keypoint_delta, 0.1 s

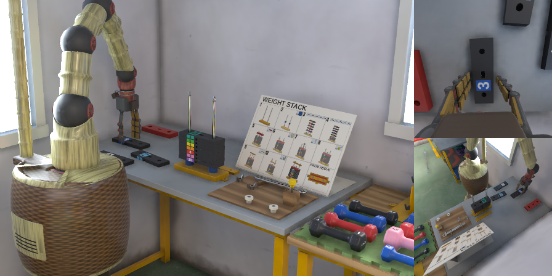R -329 807 2548, 1 100 1, -65 1 -76, 67. Base. Camera 1562, 0 30 95, 100 -1 0

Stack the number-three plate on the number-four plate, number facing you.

R500513499500500501500500501 B500500500
